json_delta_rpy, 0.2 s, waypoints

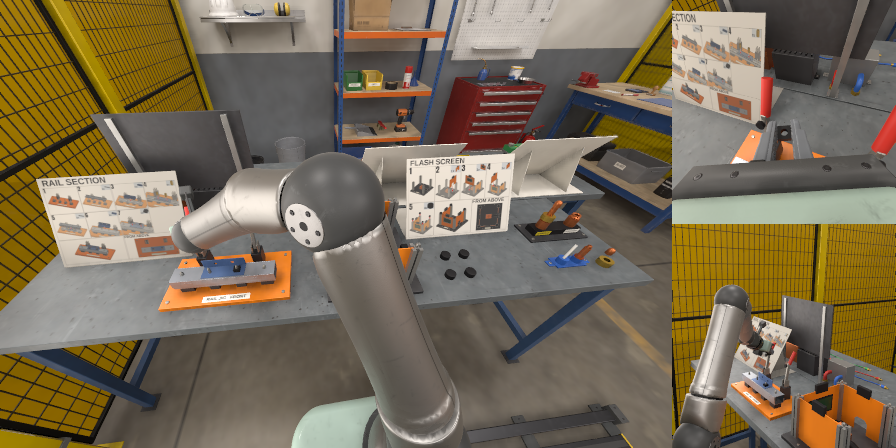R 556 445 214, 77 35 -54, 40 -92 -1, 17. Base. Camera 15 138 659, 74 -10 -67, -14 -99 0

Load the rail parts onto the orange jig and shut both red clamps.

{"arm": {"position": {"x": -30.0, "y": 5.7, "z": -25.6}, "rotation": {"roll": -1.4, "pitch": 2.1, "yaw": -8.5}, "grip": 0.09}, "base": {"forward": 0.0, "left": 0.3, "turn_left": 0.0}}
